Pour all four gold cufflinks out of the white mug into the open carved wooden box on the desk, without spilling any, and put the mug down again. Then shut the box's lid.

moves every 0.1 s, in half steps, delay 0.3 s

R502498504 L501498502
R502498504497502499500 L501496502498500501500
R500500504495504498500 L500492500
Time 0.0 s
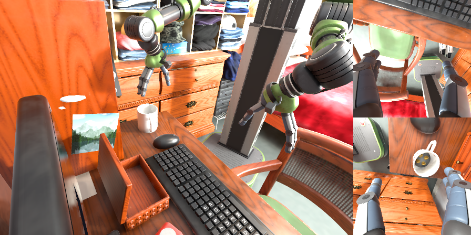C534 R483582426500600499432499427126t500425646i512574647m488574647e522496477 L571582358499600499432500574126t500575645i512426647m488426647e627510420

R501502506489508497500 L498488496496500505500
R500506509484514495500 L496480493493498508500
R499510512478520493500 L494472492489498513500
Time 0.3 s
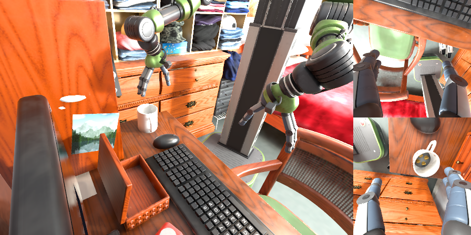C534 R483582426500600498432499427126t500425646i512574647m488574647e522496478 L571582358499600498432500574126t500575645i512426647m488426647e627510420

R497512513470526491500 L492464488485498515500
R497514515467528488500 L489456483481498519500
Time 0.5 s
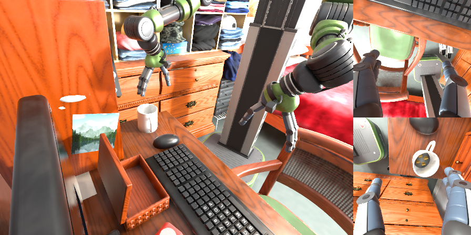C534 R483583426501600495430498429126t500425646i512574647m488574647e523498480 L571581357497600497432500574126t500575645i512426647m488426647e627510420

R497516515464530487500 L487450480477496521500
R497518515463532490500 L488446477476496524500
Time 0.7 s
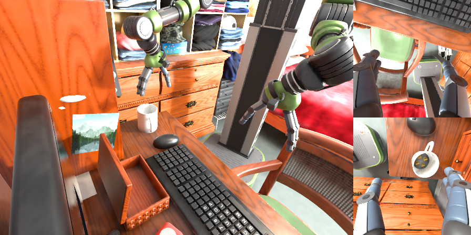C534 R483584426503599489426495433126t500425646i512574647m488574647e523502484 L570579356494600494432500573126t500575645i512426647m488426647e629512422

R497518515463532490500 L487444475476496524500
R497518515462532488500 L487444475476498524500
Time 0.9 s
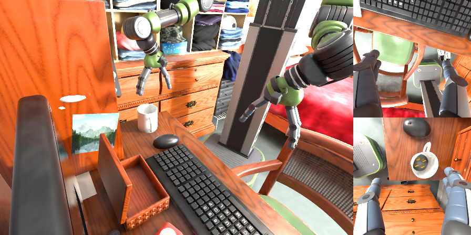C534 R483585427505598478420491441126t500425646i512574647m488574647e524505489 L569575355488599488431501573126t500575645i512426647m488426647e630513425

R497518515464530487500 L485444476476498524500
R498518514464530487500 L485444476474496524500
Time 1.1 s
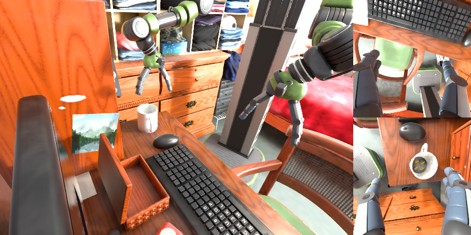C534 R482587428506594468414488450126t500425646i512574647m488574647e526508495 L567570352482597481430501572126t500575645i512426647m488426647e632514427

R497518513465532489500 L484444474474496524500
R497518513463532490500 L485444476474496524500
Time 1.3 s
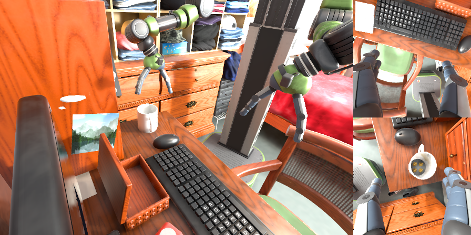C534 R482588429506590457410486460126t500425646i512574647m488574647e527510499 L566565350476594474430501571126t500575645i512426647m488426647e634515429

R498518514462532488500 L484444474476496524500
R498518514462532488500 L485444476476496524500
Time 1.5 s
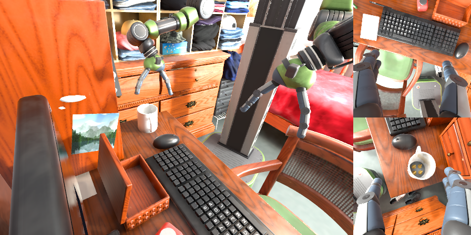C534 R482590430505585447406486469126t500425646i512574647m488574647e529512503 L564561347469589467429501570126t500575645i512426647m488426647e635516430

R498518514464532487500 L485446476477496525500
R498520514465530489500 L487448475476498524500
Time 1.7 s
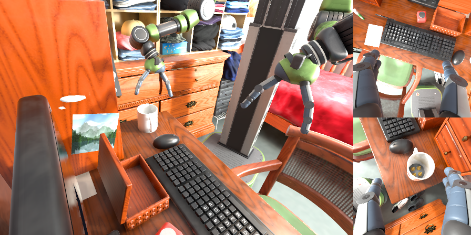C534 R481591430503581441404486477126t500425646i512574647m488574647e530513505 L563557346465586462428501570126t500575645i512426647m488426647e635517431

R497520513465530489500 L488452477478498523500
R499518512466528491500 L490458480481498519500
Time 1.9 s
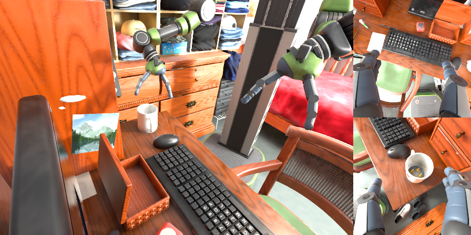C534 R481593431499571430401489490126t500425646i512574647m488574647e532515510 L561551343459579454427501568126t500575645i512426647m488426647e637517433

R501516511470526491500 L491466487483498515500
R500512509477522494500 L494474489488498511500
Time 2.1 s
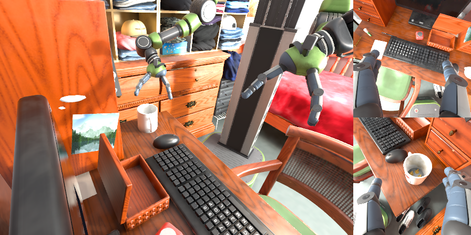C534 R480594432495564423400492500126t500425646i512574647m488574647e533516512 L560546340454572449427501568126t500575645i512426647m488426647e637518434

R501508506484514495500 L496482493493498508500
R500504504490508498500 L498488496496498505500
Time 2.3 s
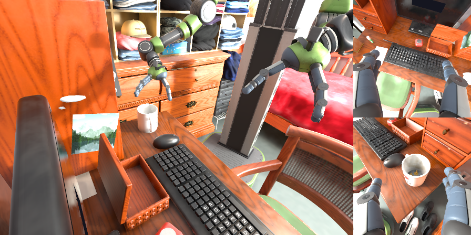C534 R480596433490556418401496509126t500425646i512574647m488574647e533516513 L559543338450567445426500567126t500575645i512426647m488426647e638518434

hold
hold
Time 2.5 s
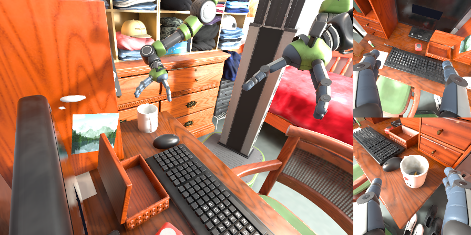C534 R480597433486551415401498516126t500425646i512574647m488574647e533516514 L558541337448563442426500567126t500575645i512426647m488426647e638518435

hold
hold
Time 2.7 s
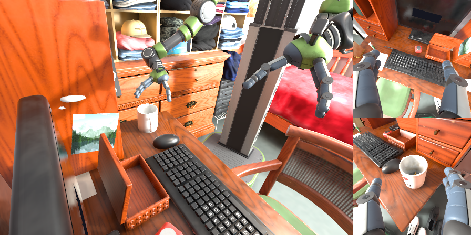C534 R480597433484549414402499518126t500425646i512574647m488574647e533516514 L558540337448562442425500567126t500575645i512426647m488426647e638518435

hold
R503498501
R505496502 L504498503
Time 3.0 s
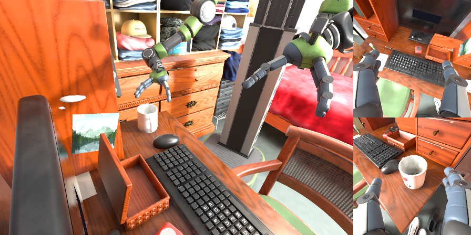C534 R480597433484549414402499518126t500425646i512574647m488574647e533516514 L558540337448562441425500566126t500575645i512426647m488426647e638518435

hold
hold
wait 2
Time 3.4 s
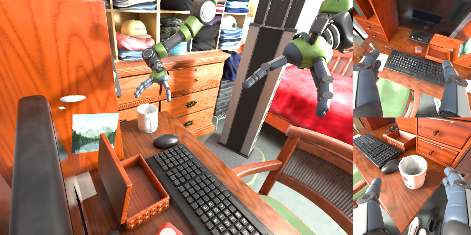C534 R480597433484549414402499518126t500425646i512574647m488574647e533517514 L558540337448562441425500566126t500575645i512426647m488426647e638518435

hold
hold
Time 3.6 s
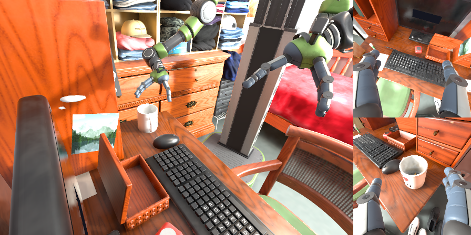C534 R480597434484549414402499518126t500425646i512574647m488574647e534517514 L558540337448562441425500566126t500575645i512426647m488426647e638518435

hold
Re503508501 Le498506496
R501496502e508516503 L501496502
Re512522505
Re514524506 Le497516495
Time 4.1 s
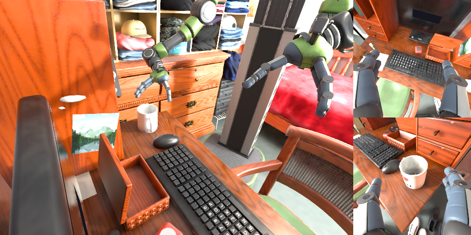C534 R480597433484549414402499518126t500425646i512574647m488574647e534517514 L558540337448562441425500566126t500575645i512426647m488426647e638518435

Re514526506 Le497518495
Re514528506 Le496520493
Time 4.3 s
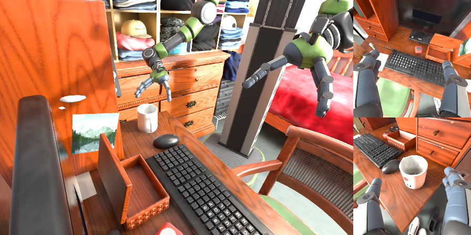C534 R480597434484549414402499518126t500425646i512574647m488574647e535519515 L558540337448562441425500566126t500575645i512426647m488426647e638520435

Re515532508 L503498501e496524493
Re517534507 Le495526491
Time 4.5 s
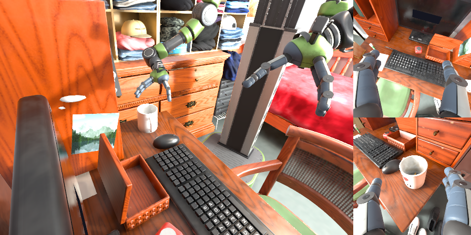C534 R480597434484549414402499518126t500425646i512574647m488574647e536521515 L558540337448562441425500566126t500575645i512426647m488426647e638521435

Re517538507 Le495528491
R503498501499500498500e518540509 Le495532491
